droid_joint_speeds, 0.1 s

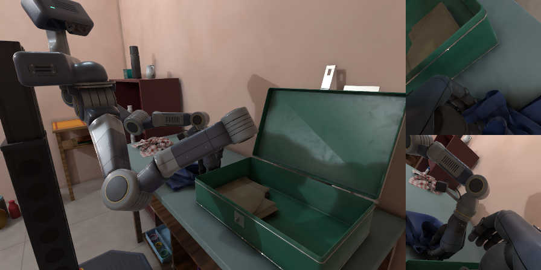R joints 86 55 -46 78 110 -106 -68, 388 -408 203, 22 41 -88, 42 78 47, 41, tips 15 19 124, 21 75 126, 4 75 125, -13 75 122, -28 77 110. L joints -47 69 -18 24 25 -79 -35, 434 -260 36, -1 37 -93, -3 93 37, 8, tips 16 -36 124, 21 -60 125, 4 -59 125, -12 -60 122, -28 -60 109. Torso joints 532. Base. Camera -27 -923 450, 55 79 -28, 81 -58 -3

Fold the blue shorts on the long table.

[0.00, 0.00, 0.00, 0.00, 0.00, 0.00, 0.00, 0.57, 0.000, 0.000, 0.000, 0.000, 0.000, 0.000, 0.000, 0.000, 0.000, 0.000, 0.000, 0.000, 0.000, 0.000, 0.000, 0.00, 0.00, 0.00, 0.00, 0.00, 0.00, 0.00, 0.81, -0.004, 0.014, 0.000, -0.003, -0.026, -0.001, 0.010, -0.017, -0.007, 0.000, -0.030, -0.001, 0.002, -0.034, 0.000, 0.000, 0.000, 0.000, 0.00]
